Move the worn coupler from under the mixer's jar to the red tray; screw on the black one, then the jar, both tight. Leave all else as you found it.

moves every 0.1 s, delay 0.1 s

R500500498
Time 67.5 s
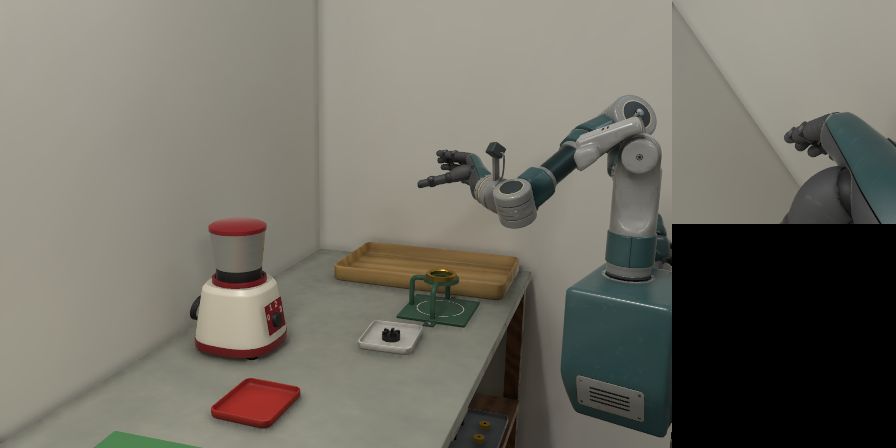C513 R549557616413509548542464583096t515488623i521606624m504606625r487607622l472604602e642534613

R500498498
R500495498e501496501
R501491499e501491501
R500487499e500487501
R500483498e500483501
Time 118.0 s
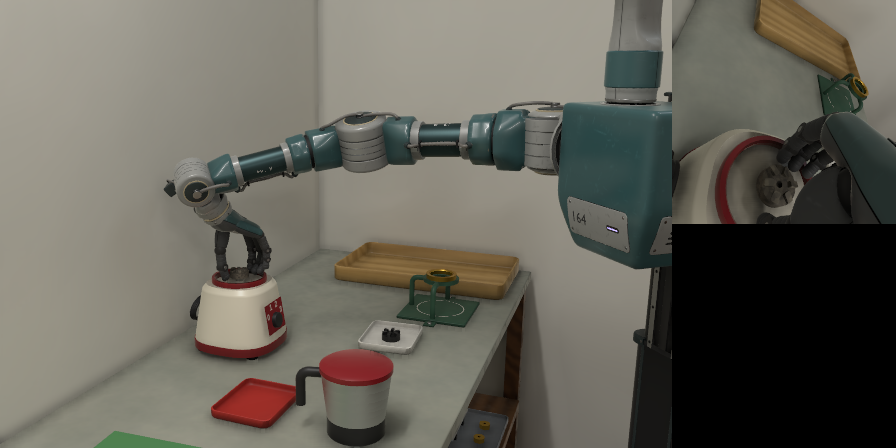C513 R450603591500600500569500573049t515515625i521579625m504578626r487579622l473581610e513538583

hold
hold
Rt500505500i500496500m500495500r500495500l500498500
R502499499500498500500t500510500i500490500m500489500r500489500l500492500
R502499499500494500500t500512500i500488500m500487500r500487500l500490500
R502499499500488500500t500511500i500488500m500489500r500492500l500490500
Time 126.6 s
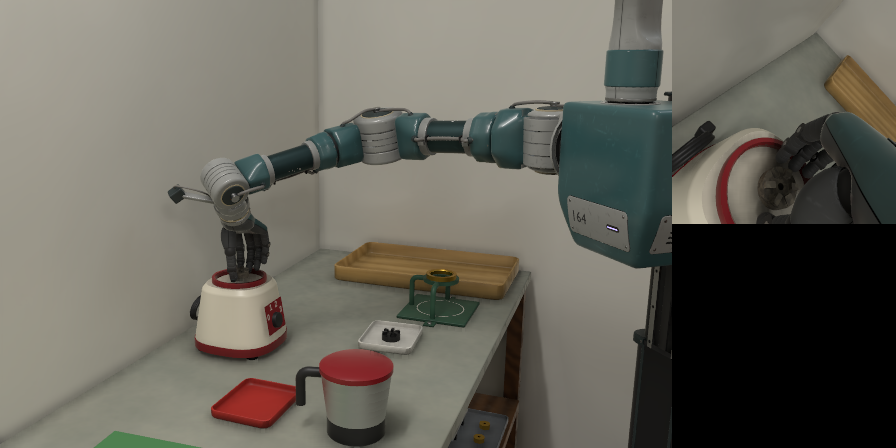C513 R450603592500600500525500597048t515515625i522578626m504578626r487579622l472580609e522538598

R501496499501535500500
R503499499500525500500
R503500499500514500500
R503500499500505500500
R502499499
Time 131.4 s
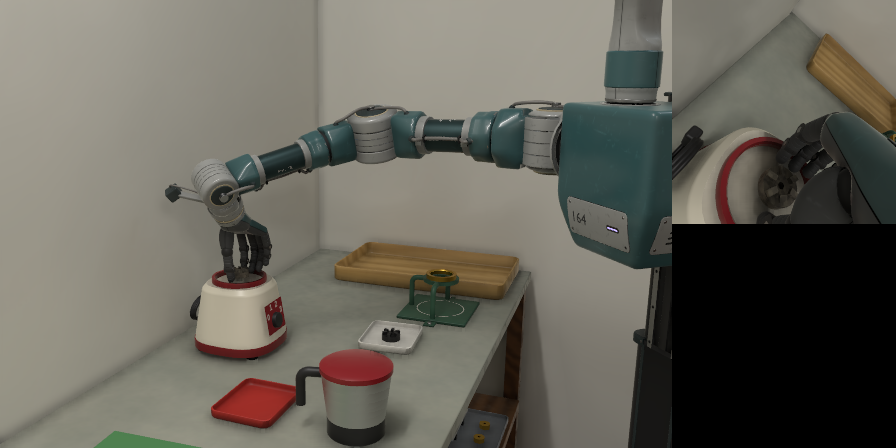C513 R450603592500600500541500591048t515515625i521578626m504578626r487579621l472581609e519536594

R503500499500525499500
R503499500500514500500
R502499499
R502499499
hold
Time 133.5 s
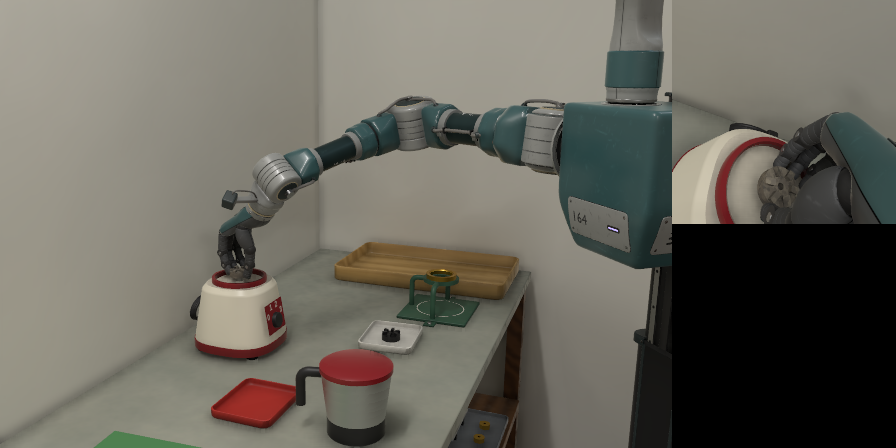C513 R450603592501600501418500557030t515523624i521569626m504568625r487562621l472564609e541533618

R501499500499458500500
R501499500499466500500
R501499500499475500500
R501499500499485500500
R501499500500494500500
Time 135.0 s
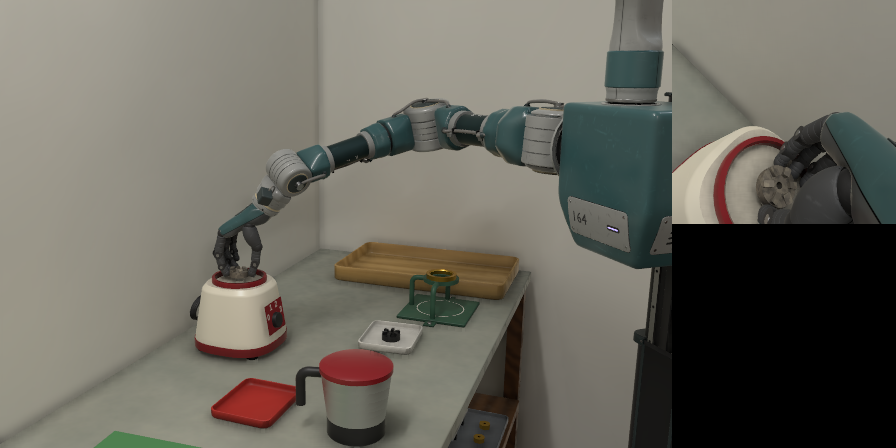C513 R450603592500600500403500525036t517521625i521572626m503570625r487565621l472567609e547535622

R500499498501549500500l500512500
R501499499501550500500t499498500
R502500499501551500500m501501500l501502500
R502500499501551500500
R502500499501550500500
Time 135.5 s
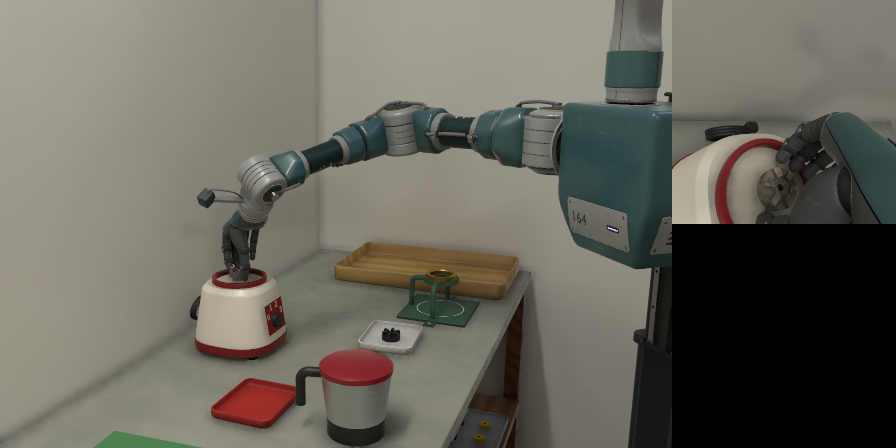C513 R450603592500600500461500592048t516515625i521578626m504578625r487578621l472581610e531536610

R502499498501550500500e468496460
R502499498501548500500
R501496498501544500500
R503499499500535500500
R503499499500525500500
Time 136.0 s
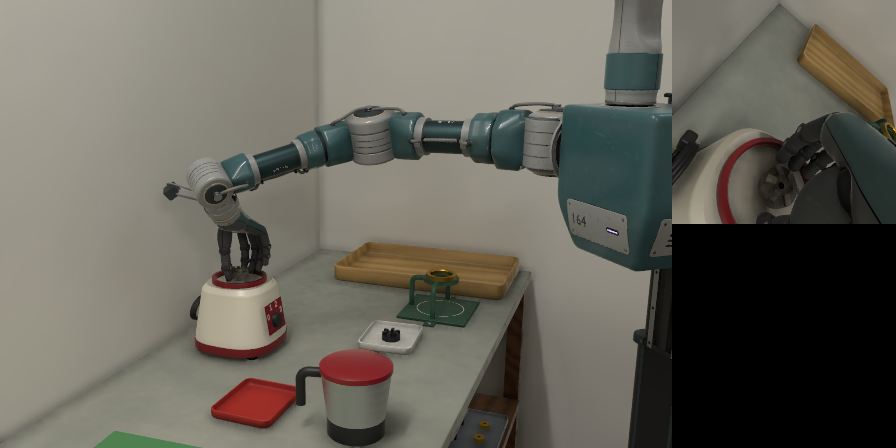C513 R450603592500600500548500588049t515515625i521578626m504578625r487578621l473581610e516537590

R503499499500514500500
R502500499500505500500
hold
hold
Rt500502500i500498500m500499500r500499500l500501500
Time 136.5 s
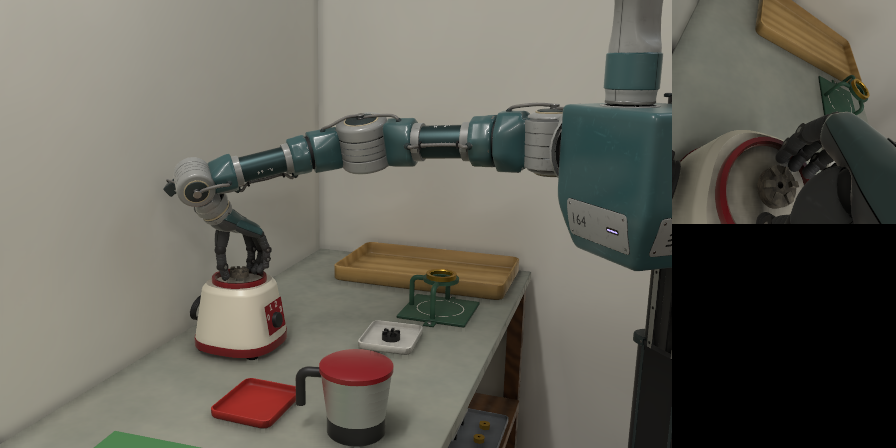C513 R450603592500600500568500574049t515515625i521578626m504578625r487578621l473581610e513539584

R502498499500498500500t500508500i500492500m500493500r500494500l500495500
R502498499500496500500t500513500i500487500m500488500r500488500l500490500
R502499499500492500500t500512500i500486500m500488500r500488500l500490500
R502499499500486500500t500502499i499497499m500498499r500493500l500491500
R501500499500474500500t500506498i499495498m500502499
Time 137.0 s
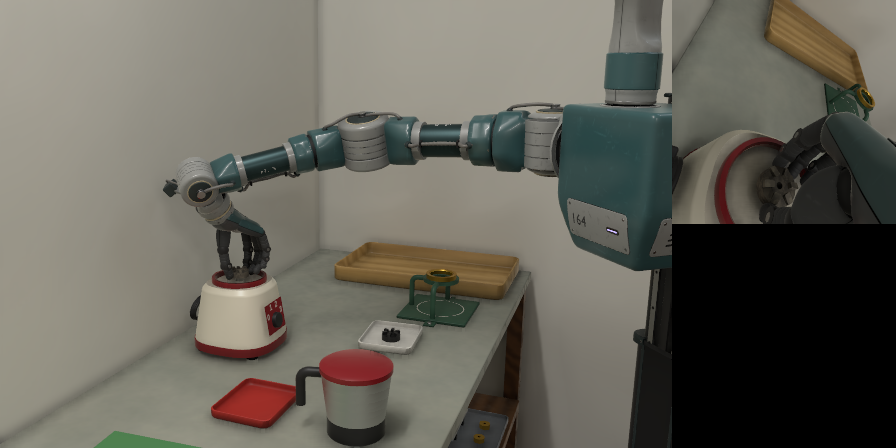C513 R450603592500600500561500580032t516523625i522570627m504569626r487566621l473571610e514538585

R501500499500461500500t500513496i499493497m500500498
R501499500500454500500t501515496i500490497m500498499
R502499500499452500500t501513497m500497499
R502499500499451499500t502514497i500488498m500496500r500499500l500499499
R501499500500450499500
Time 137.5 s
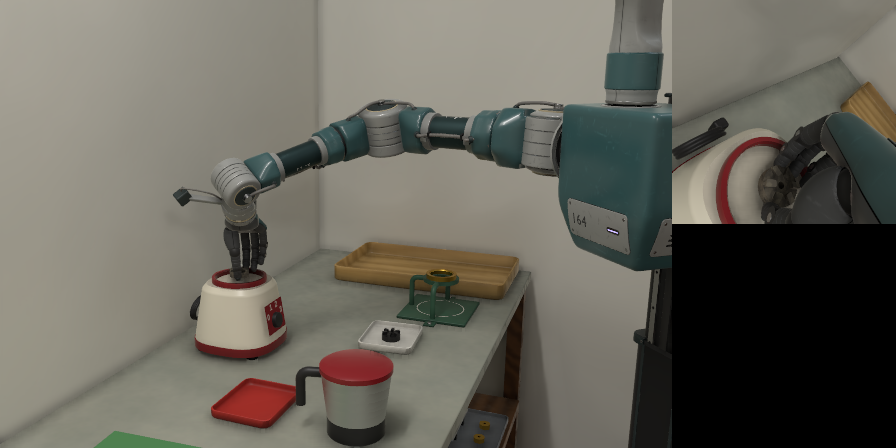C513 R450603592500600500488500599031t515524624i521570625m504570625r487565621l473567610e524534601

R501499500500450500500t502515497i499489498l500499500
R501499500499451500500
R501499500499451500500
R501500500499450500500
R501500500499454500500
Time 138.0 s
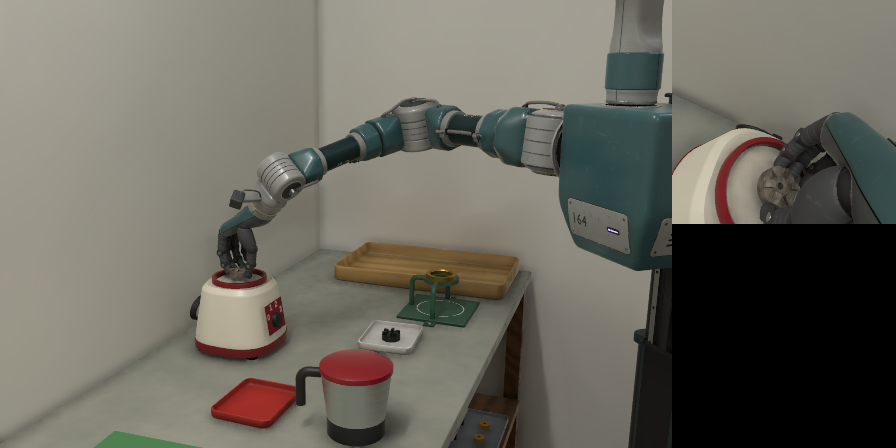C513 R450603592500600501413500549031t516524624i521570626m504569625r487564621l473566609e541534618

R501500500499459500500
R501500501499466499500
R501499501499474500500
R501499500499484500500t500515496m500498499
hold
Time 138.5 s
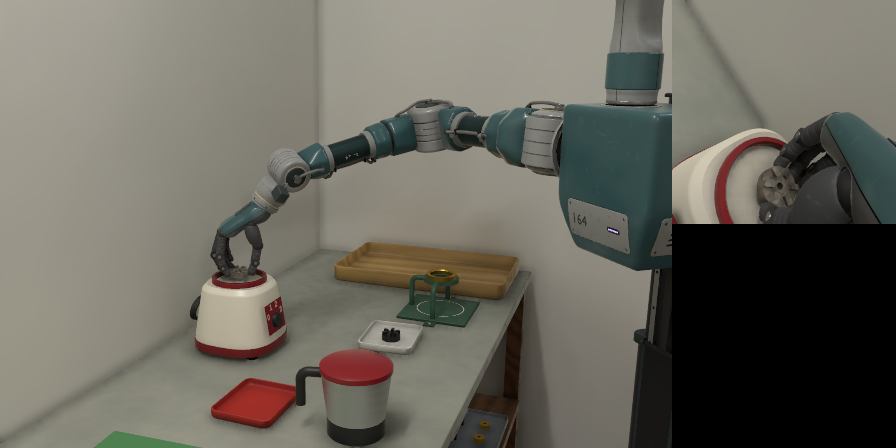C513 R450602592500600501401500486031t516523624i521570626m504569625r487564621l473566609e550535624

R501500500500499500500
hold
hold
R501499500500502500500t499508499i500495499m500499500
R501499500500505500500t500499500i500499500m500499500
R501500500500511500500i500501500m500501500r500501500l500501500
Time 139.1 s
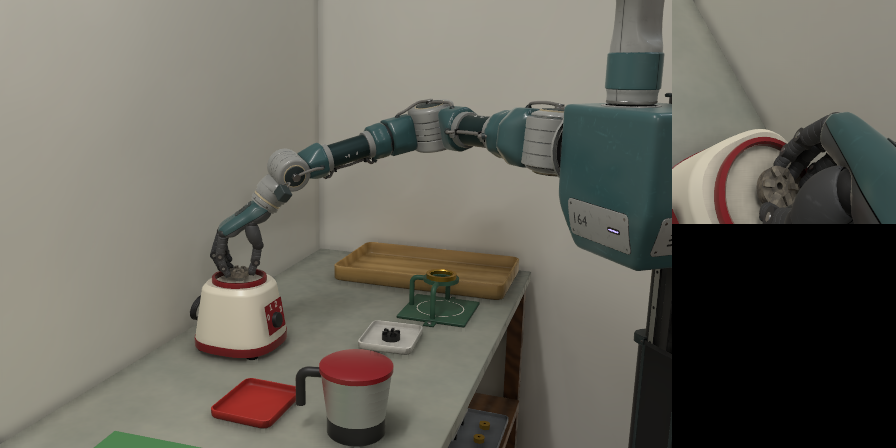C513 R450602592499600500401499484031t516523624i521570626m504569625r487564621l473566609e550535624

R502500499500517500500t500499500i500502500m500502500r500502500l500502500
R502500498501527500500t500499500i500503500m500503500r500503500l500503500
R501499498501536500500t500498500i500503500m500503500r500504500l500504500
R501498498501542500500t500494500i500508499m500507500r500511500l500512500
R501498498500547501500i500506499r500511500l500512500
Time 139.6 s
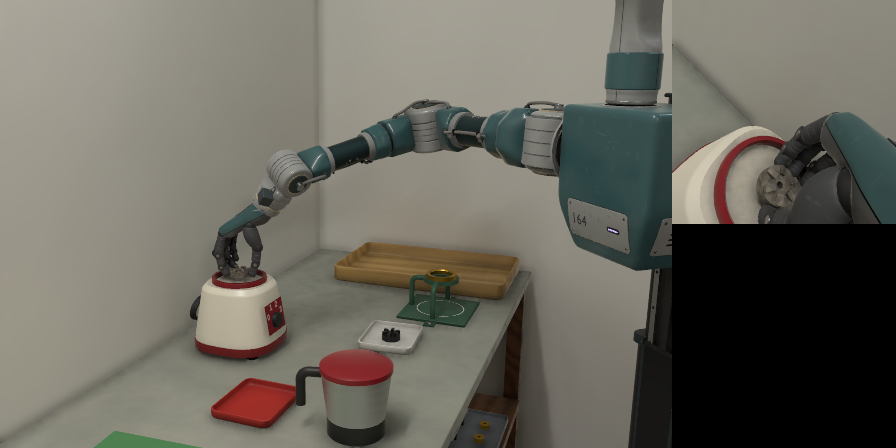C513 R450603592500600501403500525037t516520625i521573626m504572625r487567621l473569609e547535622

R501499498501549501500i500503500
R501499499501549500500t499499500m500502500
R501499499501549500500
R502499498501549500500
R502499498500549500500
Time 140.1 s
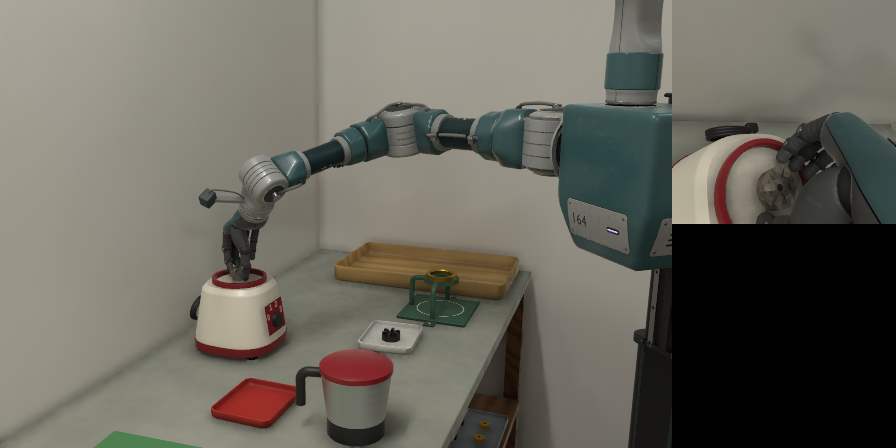C513 R450603592500600500459500591048t515515625i521579626m504578625r487578621l473581609e532536610

R502499498500550500500
R502499498500548500500
R502500498501543500500e473495459
R502500498501535500500
R501496499500525501500
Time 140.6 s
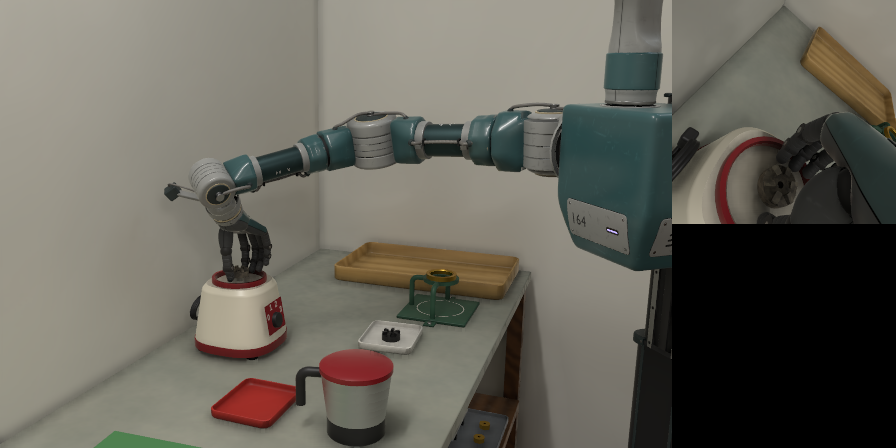C513 R450604592500600500545500589048t515515625i521579626m504578625r487578621l473581609e517538591

R503499499499514500500
R503499500500505500500
hold
hold
Rt500502500i500498500m500499500r500499500
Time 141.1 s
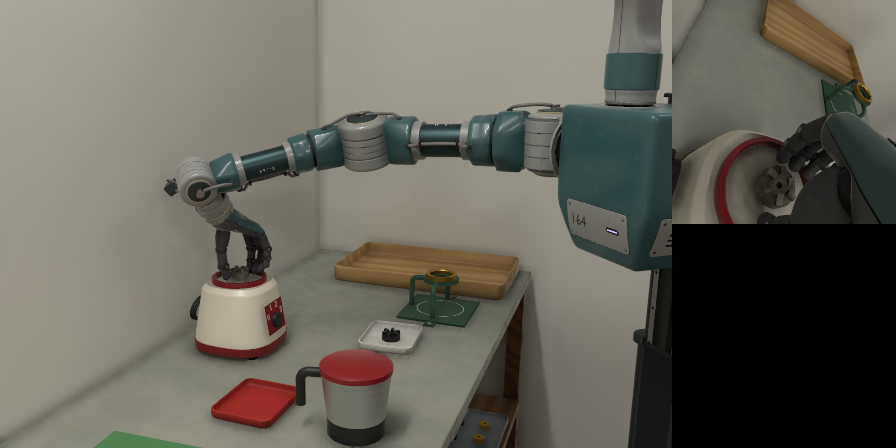C513 R450603592500600500565500576048t515515625i521579626m504578625r487578621l473581609e514538585

R501499499500499500500t500508500i500492500m500493500r500493500l500494500
R501499499500497500500t500513500i500487500m500488500r500488500l500489500
R502499499500491500500t500512500i500487500m500488500r500488500l500489500
R502499499500485500500t500502499i500497499m500498500r500494500
R502499499500474500500t501508498i500494498m500501499
R501499499499462500500t501517495i500491497m500500499
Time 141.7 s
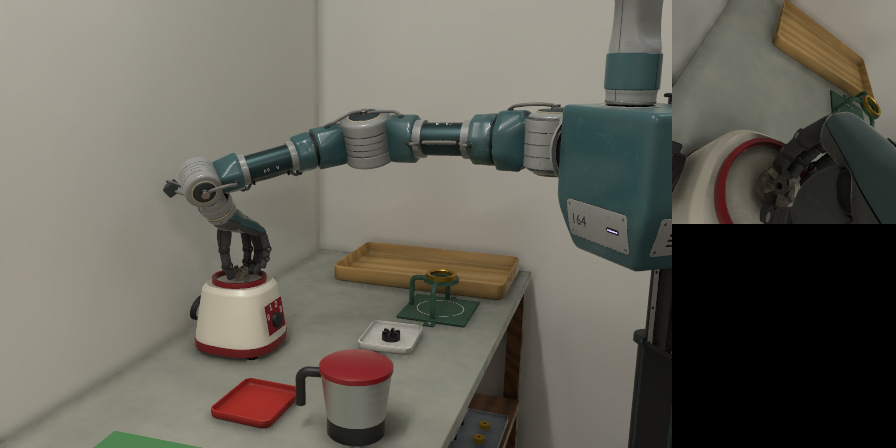C513 R450603592500600500555500583032t515523625i521571627m504569626r487565622l472569609e515537588

R501499500499452499500t501515496
R501499500500446499500t501515496i499489497m501497499
R502499500499443500500t502517495i499488497m501496498
R502499500499443500500t502518495i499488497
R501499500499443500500
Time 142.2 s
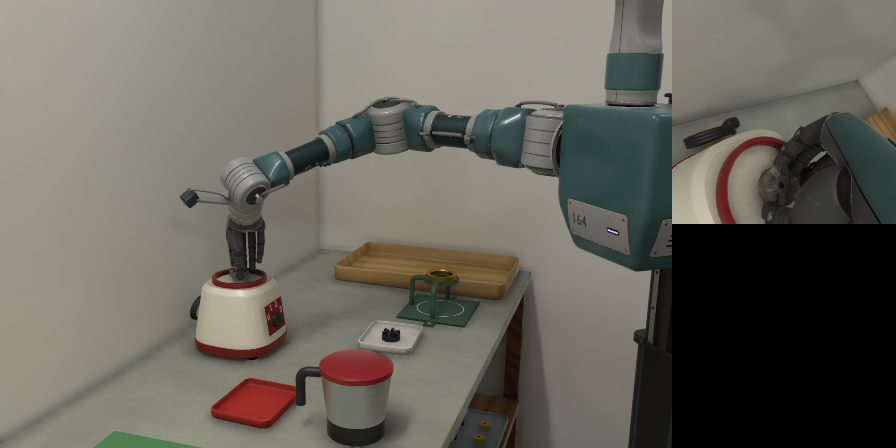C513 R450603592501600500469500595031t515525624i521571625m504570625r487565622l472568609e529533607

R501499500499443500500m500497499
R501499500499447500500
R501499500499452500500
R501499500499459500500
R501497501499467500500
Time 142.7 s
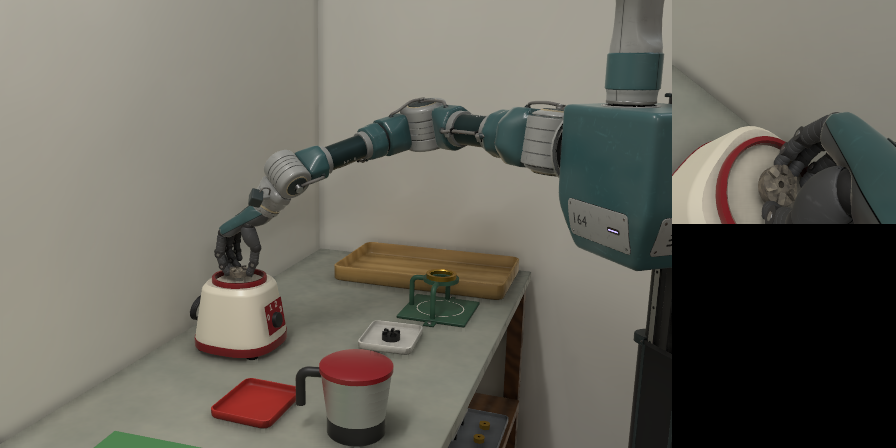C513 R450603592501600501403500524030t515525624i521571625m504570624r487565622l472568609e547535622

R501496501499476500500
R500496500499485500500
R501497500499492500500
Rt502514496i499489497
Rt502511498i499491498m500498500
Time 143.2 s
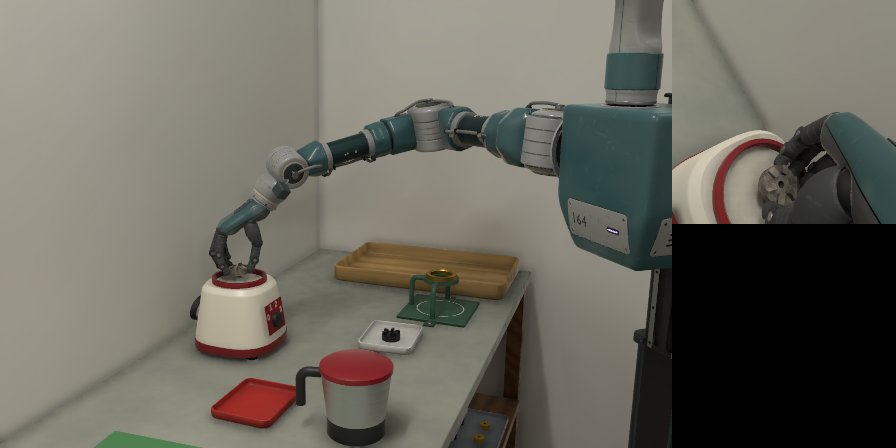C513 R450601592500600500401500483030t515525624i521571626m504570624r487565622l472568609e550535624

hold
hold
R502493497
R502483494
R505480482500501500500
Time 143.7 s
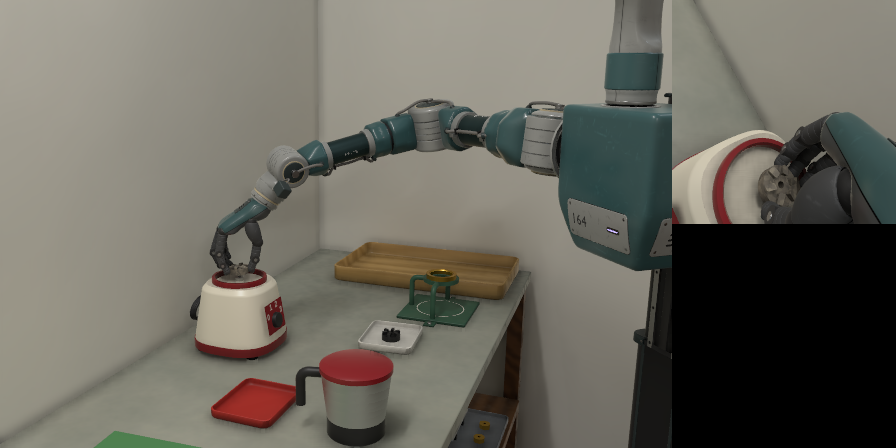C513 R450600592500600500401500483031t515525624i521571625m504570625r487565622l472568609e550535624

R509485465500502500500e495495496
R511492450500502500500e490494493
R512497443500502500500t501514496i500489498e485494491
R513504442501502500500t502516496m501497499
R514510443t502518495i500487497m501496499
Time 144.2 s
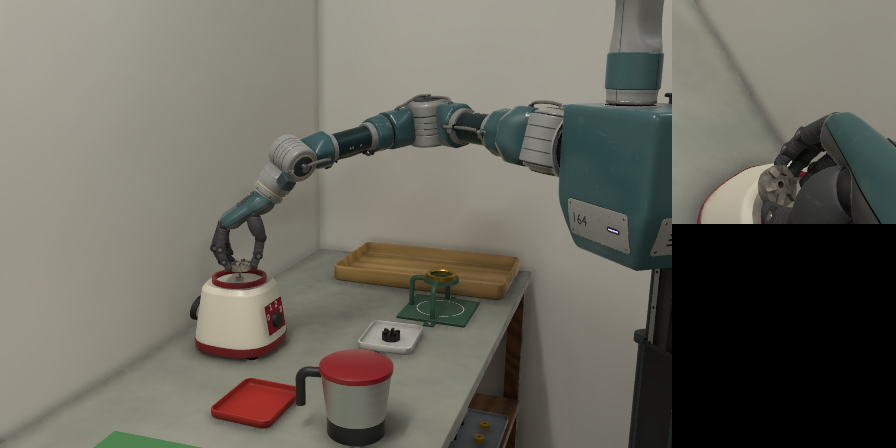C513 R454594573500600500401500486031t515525624i521571625m504570625r487565622l472568609e547533622

R514518445500501500500
R513524448499500500500t502519494i499484496m500493498r500498500l500497500
R512531452t502519495
R511536456500499500500t501513498i499488498m500495499
R511538461500498500500t501513497e475510475
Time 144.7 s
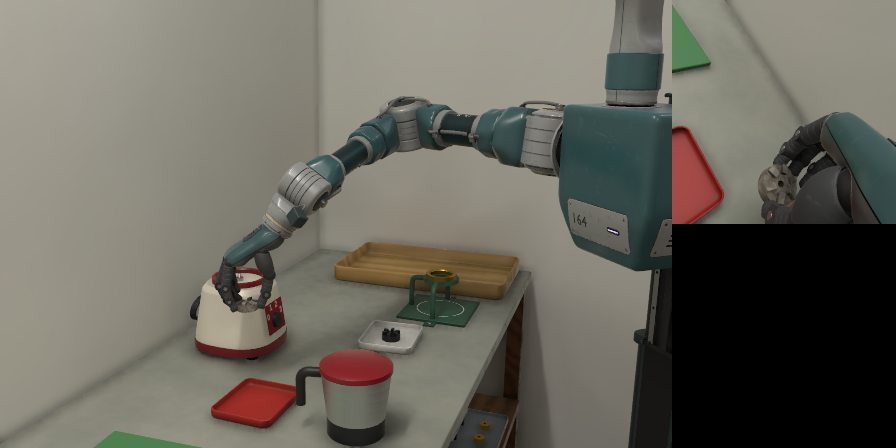C513 R461605544501600500401501487030t515526624i522571626m504570625r487564622l472566610e533534612

R509536466m500496499
R508533472500498501500t502516496
R506530479t502515496m500497499
R505525486
R504521492
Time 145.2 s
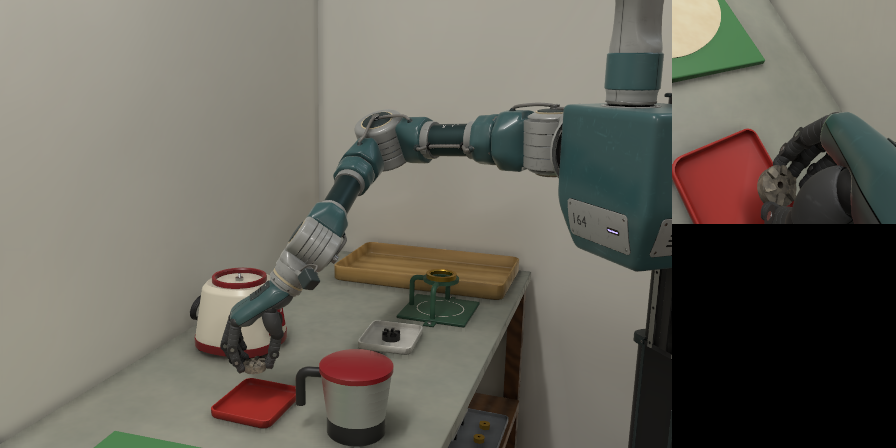C513 R465625527500600501401500484030t515525624i522571626m504569625r487564622l472566609e523541599

R502514496
hold
R501500499
hold
hold
R501503500t501512497i499489497
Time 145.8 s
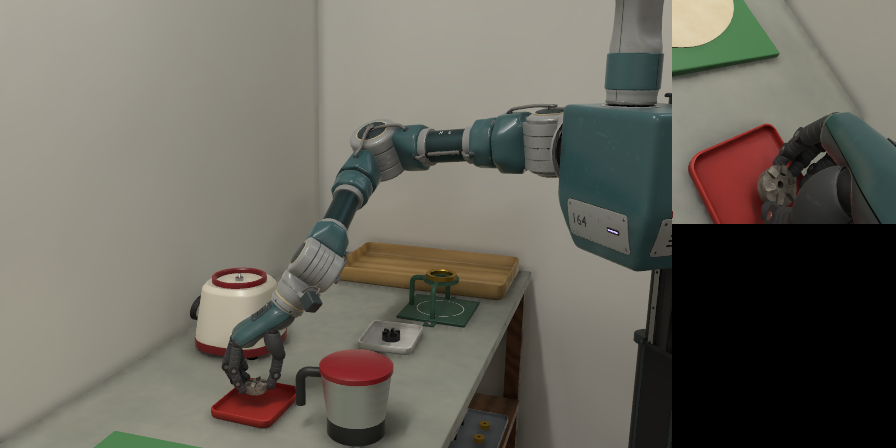C513 R466631525500600500401500485030t515525624i522571626m504570625r487564622l472566609e521544596

R501509500i499490498
R501512499t501511498
R502511499t501511498i499491498m501498499
R502509500
R501506500t501511498
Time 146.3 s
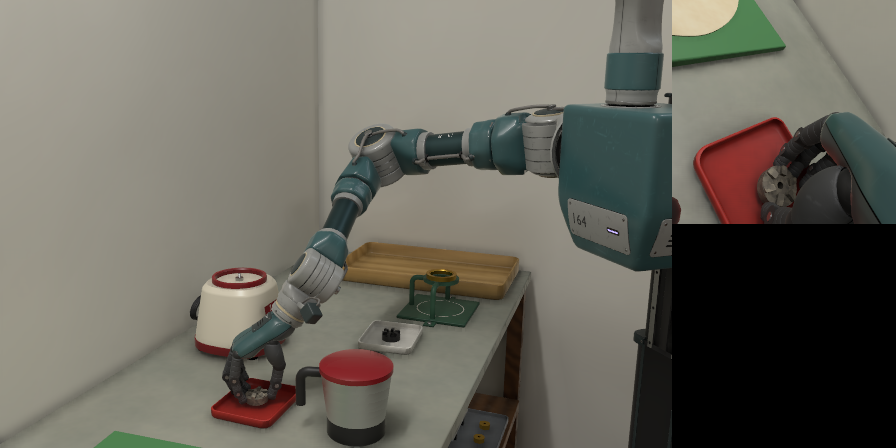C513 R466636525500600500401500485031t515524624i521570626m504569625r487564622l472566609e521547595

R501504499i500492498
hold
Rt501513497i500492498
Rt502515496i499491498
R501499499500500500500m500497499
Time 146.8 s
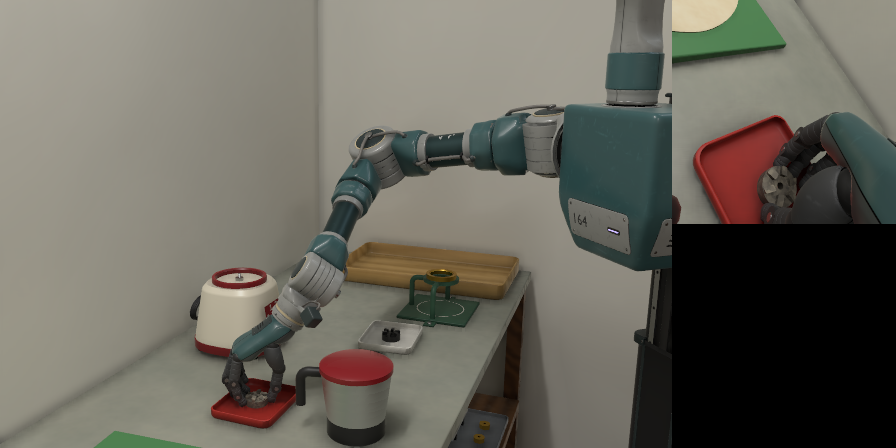C513 R465637525500600500401500485031t515524624i521570625m504569625r487564622l472566609e520548595

hold
Ri500490498
hold
hold
R502501500500499500500t501508499i499494499m500498500
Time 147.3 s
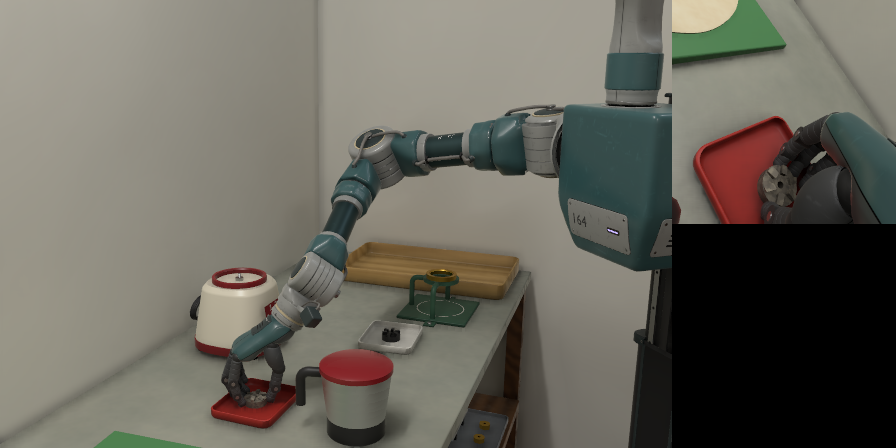C513 R465637525500600500401500485031t515525624i522571626m504569625r487564622l472566609e520548595

R502502499500497500500t500501500i499499500m500499500
R502501500500497499500t500499500i500501500m500501500r500501500l500501500
R502499500500498499500t500499500i500502500m500502500r500502500l500502500
R502490500t500499500i500502500m500503500r500503500l500503500
R502477500t500498500i500503500m500503500r500503500l500503500
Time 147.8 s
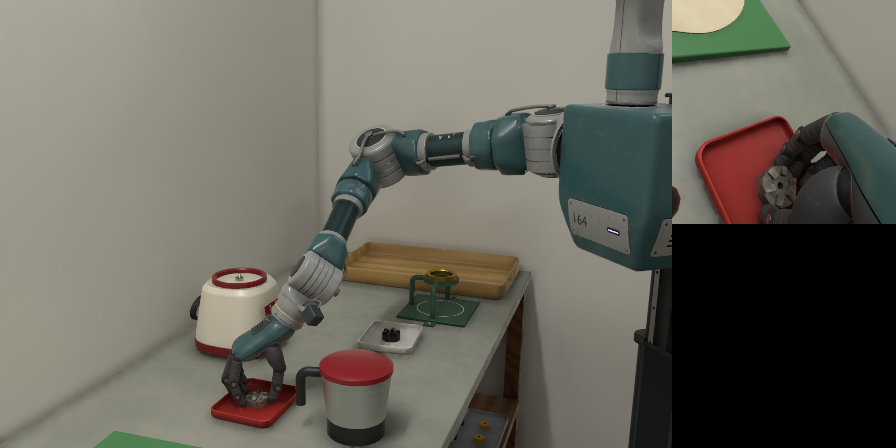C513 R466637525500600500402500481035t515522624i521572626m504571625r487565622l472567610e521547596

R505463505500505500500t500493500i500506500m500507500r500510500l500511500
R510458513500511500500m500505500r500511500l500513500
R518467524500520500500r500510500
R524481533501528500500m500501500
R527493538501533500500
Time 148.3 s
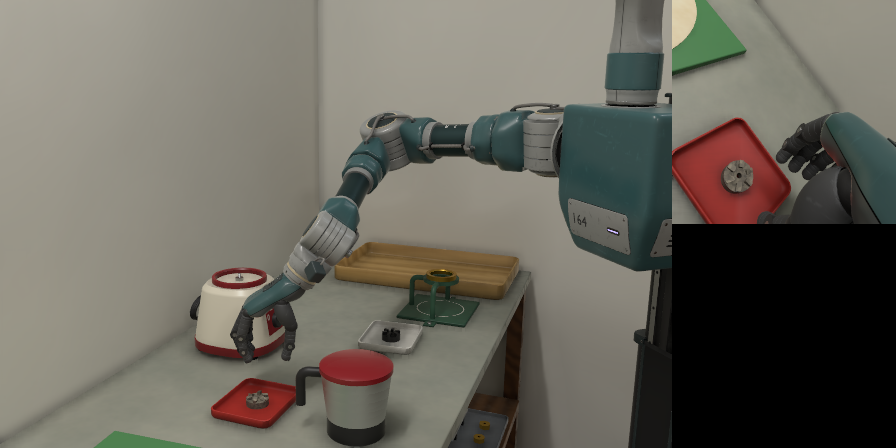C513 R471620533500600499400500503048t515515624i521578626m504578625r487578622l472581610e526541603

R528498540501534500500e513499514
R529500540501534500500
R529500540501534500500
R529500540501534499500
R528500540500534500500
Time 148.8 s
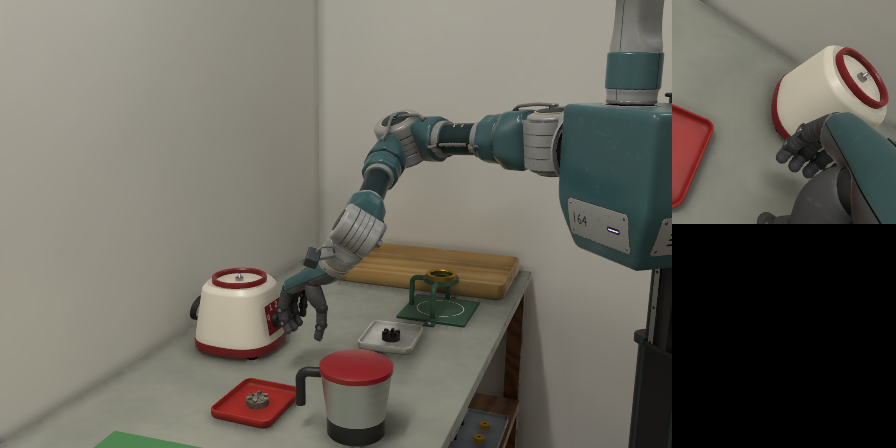C513 R486619555500600500421500561048t515515624i521579626m504578625r487579622l472581610e533541612

R527500538501532500500
R525500535501530499500
R522500530501526499500
R519500526501522500500
R515500520501518500500
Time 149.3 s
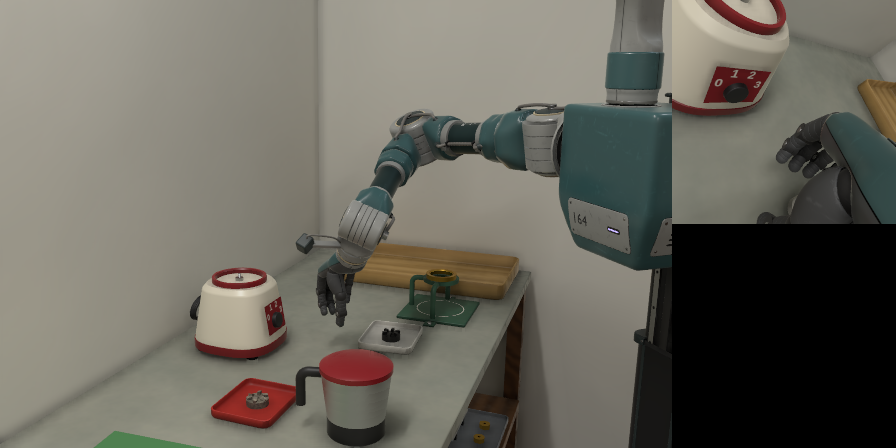C513 R498619574500600500464500593048t515515624i521579626m504578625r487579622l472581610e541541618

R511500515500514500500
R507500508
R503499502500502500500
hold
R501499499
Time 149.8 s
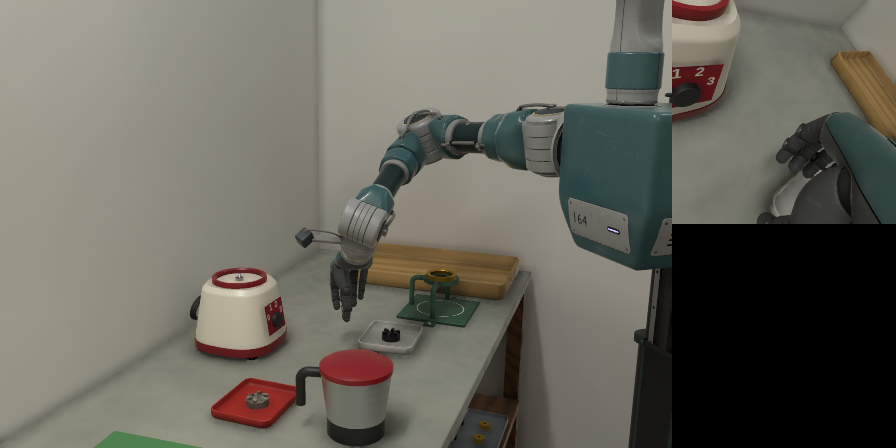C513 R501619580500600499480501598048t515515624i521579626m504578625r487579622l472581610e545541621

B499500499
B491500488
B478499471
B467499457
B464499454
